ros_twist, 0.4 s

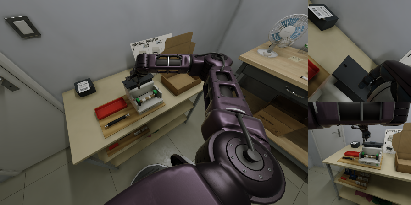R 560 -177 218, 1 -1 -100, 100 6 1, 35, tips 13 7 104, 12 72 106, 5 37 62, -8 34 56, -18 33 50. Camera 115 -40 627, 53 -31 -79, -50 -86 0

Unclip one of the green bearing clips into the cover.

twist: {linear: {x: -0.040, y: 0.023, z: -0.156}, angular: {x: 0.00, y: 0.00, z: 0.00}}
gripper: {position: 0.035}
thumb: {thumb_x: 0.000, thumb_y: 0.000, thumb_z: 0.000}
index: {index_x: 0.000, index_y: 0.000, index_z: 0.000}
middle: {middle_x: 0.000, middle_y: 0.000, middle_z: 0.000}
ring: {ring_x: 0.000, ring_y: 0.000, ring_z: 0.000}
little: {little_x: 0.000, little_y: 0.000, little_z: 0.000}
